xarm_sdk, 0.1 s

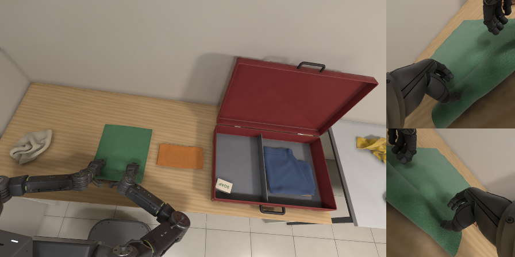R 450 -99 816, 5 0 -100, 100 8 5, 35, tips 12 16 104, 17 63 105, 3 63 105, -11 64 102, -23 65 92. L 450 61 815, 5 -1 -100, -99 10 -5, 35, tips 12 -15 104, 17 -63 105, 3 -64 105, -11 -63 102, -23 -65 92. Base. Camera 180 -328 1965, 45 -7 -89, 7 -99 12
right.set_servo_cartesian([450.0, -99.2, 816.2, 177.3, 0.0, 94.9])
right.set_gripper_position(371)
right.move_thumb(12.3, 15.6, 104.4)
right.move_index(17.3, 63.3, 105.2)
right.move_middle(3.4, 63.4, 105.4)
right.move_ring(-10.5, 63.7, 101.9)
right.move_little(-23.1, 64.8, 92.0)
left.set_servo_cartesian([449.6, 61.4, 815.1, -177.4, -0.1, -95.6])
left.set_gripper_position(373)
left.move_thumb(12.4, -15.4, 104.2)
left.move_index(17.5, -63.3, 104.9)
left.move_middle(3.4, -63.5, 104.9)
left.move_ring(-10.5, -63.1, 102.1)
left.move_little(-23.3, -65.4, 92.0)
base.move(0.0, 0.0, 0.0)

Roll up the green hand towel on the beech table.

right.set_servo_cartesian([453.7, -98.5, 818.8, 169.8, 0.0, 94.9])
right.set_gripper_position(380)
right.move_thumb(12.4, 14.9, 104.4)
right.move_index(17.3, 63.6, 105.2)
right.move_middle(3.5, 63.7, 105.4)
right.move_ring(-10.5, 64.1, 101.8)
right.move_little(-22.9, 65.6, 92.0)
left.set_servo_cartesian([453.7, 61.2, 818.3, -169.8, -0.3, -95.6])
left.set_gripper_position(383)
left.move_thumb(12.4, -14.8, 104.2)
left.move_index(17.4, -63.6, 104.9)
left.move_middle(3.4, -64.0, 104.9)
left.move_ring(-10.4, -63.8, 102.2)
left.move_little(-23.0, -65.7, 92.1)
base.move(-0.1, 0.0, 0.0)
